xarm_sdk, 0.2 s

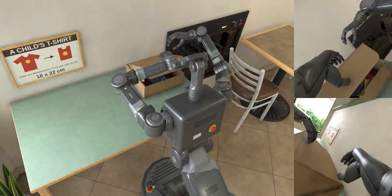R 613 -275 236, 19 55 -81, 46 68 57, 35, tips 16 21 124, 21 71 125, 4 71 126, -12 71 122, -27 72 109. L 470 -136 230, 38 -19 -91, -82 39 -42, 63, tips 15 -8 124, 21 -86 126, 4 -86 125, -13 -87 122, -28 -88 109. Base. Camera -514 648 1157, 59 -39 -71, -51 -86 4
right.set_servo_cartesian([612.8, -275.1, 235.7, 144.9, -7.1, 151.2])
right.set_gripper_position(312)
right.move_thumb(15.5, 20.8, 124.4)
right.move_index(21.2, 70.9, 125.2)
right.move_middle(3.8, 71.2, 125.6)
right.move_ring(-12.5, 70.7, 121.7)
right.move_little(-27.0, 72.5, 109.0)
left.set_servo_cartesian([470.3, -135.8, 229.9, -155.1, -0.4, -115.5])
left.set_gripper_position(555)
left.move_thumb(15.3, -8.1, 123.9)
left.move_index(21.0, -85.7, 125.6)
left.move_middle(4.1, -85.9, 125.5)
left.move_ring(-12.8, -86.6, 122.0)
left.move_little(-27.5, -88.4, 108.8)
base.move(0.0, 0.0, 0.0)

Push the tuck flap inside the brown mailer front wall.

right.set_servo_cartesian([640.5, -262.4, 235.0, 151.5, -1.4, 152.2])
right.set_gripper_position(239)
right.move_thumb(15.0, 25.3, 124.4)
right.move_index(21.2, 66.9, 125.2)
right.move_middle(3.8, 65.2, 125.6)
right.move_ring(-12.5, 65.7, 121.7)
right.move_little(-27.0, 67.5, 109.0)
left.set_servo_cartesian([470.1, -135.9, 230.2, -155.0, -0.4, -115.5])
left.set_gripper_position(551)
left.move_thumb(15.0, -8.8, 123.8)
left.move_index(21.3, -85.6, 125.6)
left.move_middle(4.0, -85.5, 125.5)
left.move_ring(-12.8, -86.8, 122.0)
left.move_little(-27.7, -88.9, 108.8)
base.move(-0.1, 0.1, 0.0)
